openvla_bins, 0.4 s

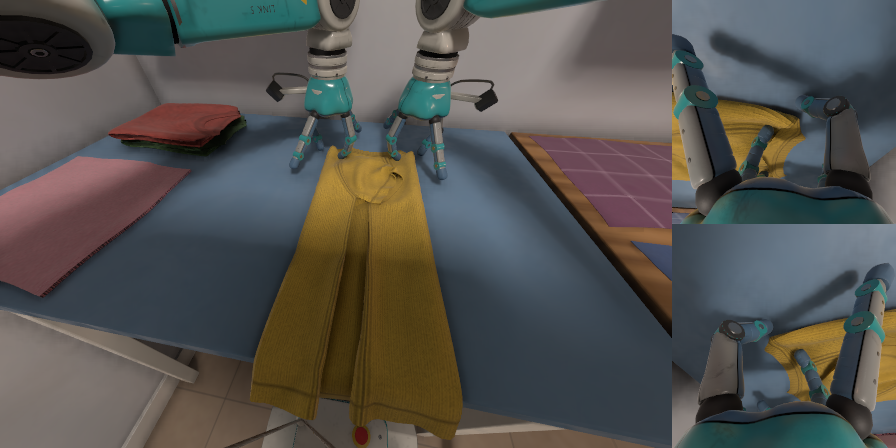R 144 -140 436, -1 67 74, -94 25 -24, 39, tips 0 -25 123, 92 0 112, 0 27 123, -96 0 108. L -11 -149 445, 1 68 73, -77 -46 45, 39, tips 0 26 123, 96 0 109, 0 -27 123, -92 0 112. Base. Head 9 46. Camera 1031, 0 -70 -72

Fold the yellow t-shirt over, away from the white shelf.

124 129 127 128 128 128 53 128 133 128 128 128 128 128 125 128 128 128 128 131 130 126 128 128 128 53 128 123 128 128 128 128 128 132 128 128 128 128 128 128 128 128 128
